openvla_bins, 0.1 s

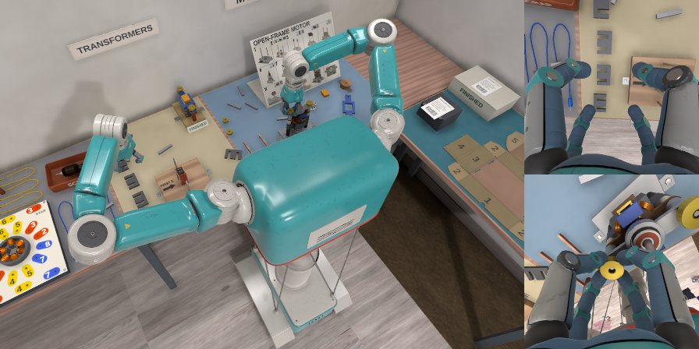R 106 -239 1315, -1 54 84, 60 68 -43, 19, tips 0 -15 123, 16 0 122, 0 17 123, -16 0 122. L -426 -55 1097, -19 29 94, 23 -92 33, 60, tips 0 37 123, 37 0 123, 0 -37 123, -37 0 123. Base. Camera 1128, 1 -54 -84

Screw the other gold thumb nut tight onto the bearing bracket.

128 128 129 128 153 166 8 128 128 128 128 128 128 128 128 128 128 128 128 128 128 128 128 128 128 122 128 128 128 128 128 128 128 128 128 128 128 128 128 128 128
